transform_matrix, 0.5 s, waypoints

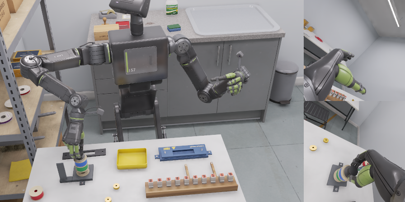R 468 -344 988, -1 -1 -100, 91 -40 -1, 27, tips 16 26 124, 23 67 125, 6 67 125, -10 43 56, -22 42 51. L 431 293 1227, 24 -97 9, -92 -26 -29, 96, tips 15 12 123, 21 -106 124, 4 -106 125, -13 -107 122, -28 -104 102. Base. Camera 1606 -221 2023, -80 14 -58, 19 98 -3
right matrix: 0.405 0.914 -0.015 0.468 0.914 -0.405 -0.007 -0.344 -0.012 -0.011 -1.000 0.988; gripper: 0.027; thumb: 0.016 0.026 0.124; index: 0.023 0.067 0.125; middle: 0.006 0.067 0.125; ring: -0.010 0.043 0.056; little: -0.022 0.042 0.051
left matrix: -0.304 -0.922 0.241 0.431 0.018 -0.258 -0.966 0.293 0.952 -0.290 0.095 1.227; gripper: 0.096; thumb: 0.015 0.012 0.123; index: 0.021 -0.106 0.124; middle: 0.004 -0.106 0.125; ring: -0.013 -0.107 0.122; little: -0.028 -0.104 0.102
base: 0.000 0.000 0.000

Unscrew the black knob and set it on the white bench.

right matrix: 0.018 1.000 -0.004 0.467 1.000 -0.018 0.001 -0.343 0.001 -0.004 -1.000 0.989; gripper: 0.012; thumb: 0.015 0.063 0.108; index: 0.021 0.046 0.118; middle: 0.005 0.048 0.117; little: -0.021 0.041 0.051
left matrix: -0.305 -0.921 0.241 0.432 0.018 -0.258 -0.966 0.293 0.952 -0.291 0.095 1.227
